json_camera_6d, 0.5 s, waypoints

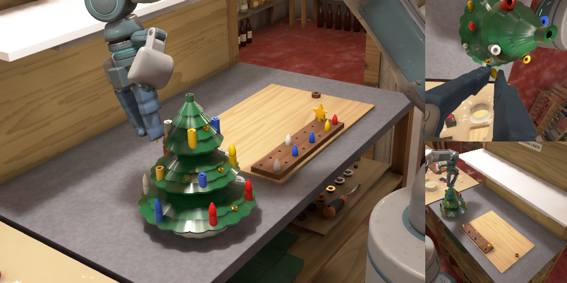R -107 -16 1089, 26 92 28, 69 2 -72, 12. Camera 690, -6 -89 -45
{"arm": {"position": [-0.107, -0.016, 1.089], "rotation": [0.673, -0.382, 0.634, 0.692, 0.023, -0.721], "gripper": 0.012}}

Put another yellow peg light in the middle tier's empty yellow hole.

{"arm": {"position": [-0.106, 0.019, 1.104], "rotation": [0.674, -0.375, 0.637, 0.695, 0.028, -0.718], "gripper": 0.010}}
